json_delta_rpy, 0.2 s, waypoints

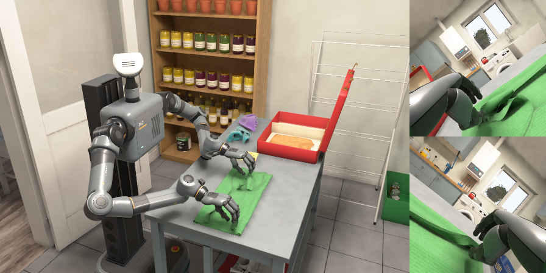R 593 -166 845, 52 -1 -86, 86 -1 52, 26, tips 17 26 124, 25 68 125, 6 68 125, -14 68 121. L 547 162 859, 53 -2 -85, -85 1 -53, 26, tips 17 -26 123, 25 -68 125, 6 -68 124, -14 -68 121. Base. Camera 972 -1215 1748, -38 81 -44, 91 42 -2

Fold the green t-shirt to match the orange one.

{"right": {"position": {"x": -14.6, "y": 0.4, "z": 2.0}, "rotation": {"roll": -0.3, "pitch": 1.6, "yaw": 0.0}, "grip": 0.32, "thumb": {"thumb_x": 0.0, "thumb_y": -3.0, "thumb_z": 0.0}, "index": {"index_x": 0.1, "index_y": 2.6, "index_z": 0.1}, "middle": {"middle_x": 0.0, "middle_y": 2.5, "middle_z": 0.1}, "ring": {"ring_x": 0.1, "ring_y": 2.5, "ring_z": 0.0}}, "left": {"position": {"x": -9.2, "y": -1.5, "z": 8.2}, "rotation": {"roll": 0.0, "pitch": 3.3, "yaw": 0.0}, "grip": 0.34, "thumb": {"thumb_x": 0.0, "thumb_y": 3.6, "thumb_z": 0.0}, "index": {"index_x": 0.0, "index_y": -3.0, "index_z": 0.0}, "middle": {"middle_x": 0.0, "middle_y": -3.0, "middle_z": 0.0}, "ring": {"ring_x": 0.0, "ring_y": -3.0, "ring_z": 0.0}}, "base": {"forward": 0.2, "left": 0.0, "turn_left": 0.1}}
